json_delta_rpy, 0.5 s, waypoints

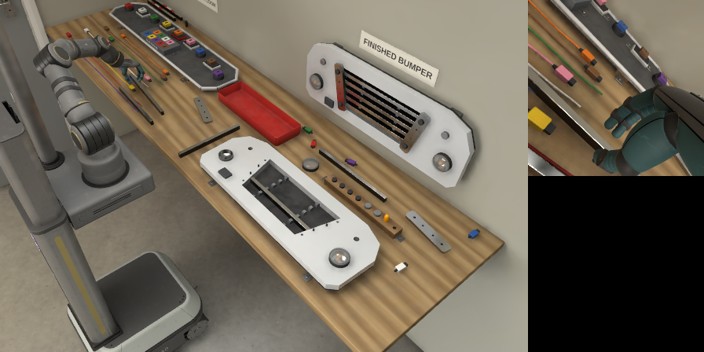R 384 433 85, 0 0 -100, 100 -8 0, 23, tips 13 21 104, 20 57 105, 6 57 106. Base. Camera -227 -1181 1162, 44 56 -70, 78 -62 0

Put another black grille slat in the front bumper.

{"arm": {"position": {"x": 35.2, "y": -9.7, "z": -56.8}, "rotation": {"roll": 0.1, "pitch": 0.4, "yaw": 0.3}, "grip": 0.30, "thumb": {"thumb_x": 0.1, "thumb_y": 0.0, "thumb_z": 0.0}, "index": {"index_x": 0.0, "index_y": 0.1, "index_z": 0.5}, "middle": {"middle_x": 0.0, "middle_y": 0.1, "middle_z": 0.0}}, "base": {"forward": 0.1, "left": 0.0, "turn_left": 0.0}}
